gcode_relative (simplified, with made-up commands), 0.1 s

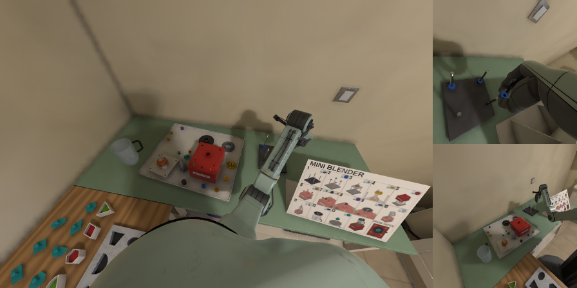R 338 -615 190, 1 4 -100, 3 -100 -4, 12, tips 19 41 148, 30 71 150, 7 73 149, -13 51 67. Base. Head -29 49. Camera 98 -38 773, 57 -31 -76, -48 -88 0

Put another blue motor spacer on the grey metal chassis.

G91 G1 X-1.4 Y-1.0 Z-1.8 A0.0 B0.0 C-0.1 S0.0
